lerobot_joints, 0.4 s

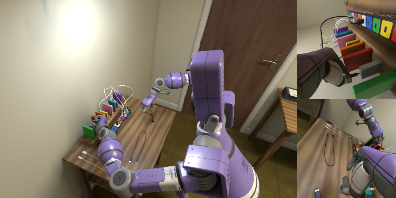R joints 100 75 -85 102 115 -53 -57, 463 -273 119, 2 3 -100, 34 94 4, 10, tips 17 30 106, 18 65 108, 6 43 74, -10 40 66. L joints 95 26 -82 76 25 -14 -29, 720 1 156, 93 -1 -37, 0 100 0, 0, tips 15 -40 125, 16 -55 126, 6 -45 63, -10 -43 56. Torso joints 400. Base. Camera 177 598 1049, 24 -71 -66, -92 -38 8
{"right_j1.pos": 100.0, "right_j2.pos": 75.1, "right_j3.pos": -84.6, "right_j4.pos": 101.9, "right_j5.pos": 115.1, "right_j6.pos": -52.6, "right_j7.pos": -56.9, "right_grip.pos": 10, "right_thumb_x.pos": 17.4, "right_thumb_y.pos": 29.6, "right_thumb_z.pos": 106.1, "right_index_x.pos": 17.8, "right_index_y.pos": 64.8, "right_index_z.pos": 107.7, "right_middle_x.pos": 6.2, "right_middle_y.pos": 43.4, "right_middle_z.pos": 74.1, "right_ring_x.pos": -9.9, "right_ring_y.pos": 40.4, "right_ring_z.pos": 65.6, "left_j1.pos": 95.1, "left_j2.pos": 26.4, "left_j3.pos": -81.9, "left_j4.pos": 76.3, "left_j5.pos": 25.1, "left_j6.pos": -14.0, "left_j7.pos": -28.9, "left_grip.pos": 0, "left_thumb_x.pos": 14.7, "left_thumb_y.pos": -39.7, "left_thumb_z.pos": 124.8, "left_index_x.pos": 16.1, "left_index_y.pos": -54.7, "left_index_z.pos": 125.9, "left_middle_x.pos": 6.3, "left_middle_y.pos": -44.7, "left_middle_z.pos": 63.2, "left_ring_x.pos": -9.9, "left_ring_y.pos": -42.6, "left_ring_z.pos": 56.0, "t1.pos": 400.1, "forward.pos": 0.0, "left.pos": 0.0, "turn_left.pos": 0.0}

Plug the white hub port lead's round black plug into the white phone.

{"right_j1.pos": 100.0, "right_j2.pos": 75.0, "right_j3.pos": -84.6, "right_j4.pos": 101.8, "right_j5.pos": 115.1, "right_j6.pos": -52.6, "right_j7.pos": -57.0, "right_grip.pos": 10, "right_thumb_x.pos": 17.5, "right_thumb_y.pos": 29.4, "right_thumb_z.pos": 106.4, "right_index_x.pos": 17.9, "right_index_y.pos": 65.1, "right_index_z.pos": 107.7, "right_middle_x.pos": 6.2, "right_middle_y.pos": 43.6, "right_middle_z.pos": 73.8, "right_ring_x.pos": -9.9, "right_ring_y.pos": 41.0, "right_ring_z.pos": 64.9, "left_j1.pos": 94.7, "left_j2.pos": 26.2, "left_j3.pos": -81.9, "left_j4.pos": 75.8, "left_j5.pos": 24.8, "left_j6.pos": -13.9, "left_j7.pos": -28.9, "left_grip.pos": 0, "left_thumb_x.pos": 18.0, "left_thumb_y.pos": -68.3, "left_thumb_z.pos": 111.8, "left_index_x.pos": 21.6, "left_index_y.pos": -28.2, "left_index_z.pos": 112.4, "left_middle_x.pos": 6.3, "left_middle_y.pos": -44.8, "left_middle_z.pos": 63.8, "left_ring_x.pos": -9.9, "left_ring_y.pos": -42.5, "left_ring_z.pos": 56.4, "t1.pos": 400.0, "forward.pos": 0.0, "left.pos": 0.0, "turn_left.pos": 0.0}
